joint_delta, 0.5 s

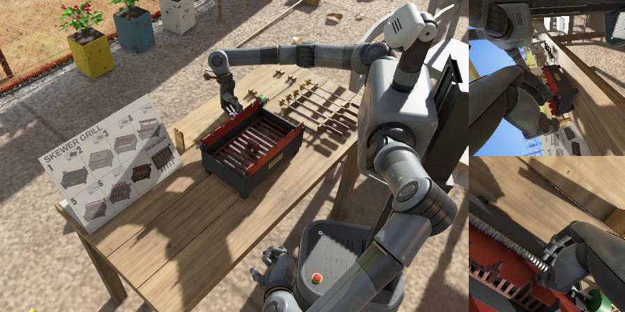R joints 57 43 -45 49 -87 107 -132, 549 -159 122, -76 56 -33, 31 -13 -94, 20, tips 17 25 124, 25 63 125, 6 62 125, -14 62 121. L joints 22 125 -75 83 8 100 -21, 360 522 261, 67 -48 -57, 56 83 -4, 34, tips 17 -22 123, 26 -72 125, 6 -72 125, -13 -40 66. Torso joints 611. Base. Camera 322 1004 1165, 14 -66 -73, -98 -20 -1

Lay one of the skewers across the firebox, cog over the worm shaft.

R535550501560469479522499t499503500i500502500m500503500r500502500 L500501499500500500499501t500501500i500500500m500500499r500500500 B500500500
